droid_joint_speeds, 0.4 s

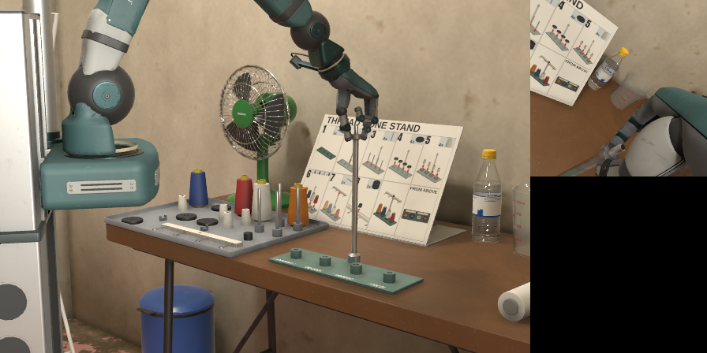R joints -12 14 119 10 0, 561 118 1025, 0 0 -100, 98 20 0, 10, tips 16 28 125, 15 62 126, 7 45 69. Torso joints 643. Base. Camera 114 -1384 1233, 17 97 -19, 99 -17 0

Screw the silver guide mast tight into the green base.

[0.00, 0.00, 0.01, 0.00, 0.00, 0.89, -0.032, 0.004, 0.000, 0.030, -0.005, 0.000, 0.000, 0.000, 0.000, 0.000, 0.000, 0.000, 0.000]
